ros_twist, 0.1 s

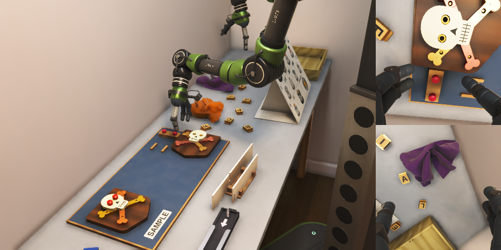R 737 -134 239, 31 4 -95, 94 12 31, 126, tips 0 -75 146, 12 74 147, -12 74 147. L 461 373 84, -2 2 -100, -55 83 3, 68, tips 0 43 142, 12 -42 144, -12 -43 145. Base. Camera -636 1065 815, 72 -48 -50, -57 -82 -4

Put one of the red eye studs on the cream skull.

right_twist: {linear: {x: 0.000, y: 0.000, z: 0.000}, angular: {x: 0.00, y: 0.00, z: 0.00}}
right_gripper: {position: 0.126}
right_thumb: {thumb_x: 0.000, thumb_y: 0.000, thumb_z: 0.000}
right_index: {index_x: 0.000, index_y: 0.000, index_z: 0.000}
right_middle: {middle_x: 0.000, middle_y: 0.000, middle_z: 0.000}
left_twist: {linear: {x: 0.043, y: 0.034, z: -0.045}, angular: {x: -0.03, y: 0.02, z: 0.81}}
left_gripper: {position: 0.047}
left_thumb: {thumb_x: 0.000, thumb_y: -0.034, thumb_z: -0.013}
left_index: {index_x: 0.000, index_y: 0.034, index_z: -0.029}
left_middle: {middle_x: 0.000, middle_y: 0.044, middle_z: -0.036}
cmd_vel: {linear: {x: 0.000, y: 0.000}, angular: {z: 0.00}}
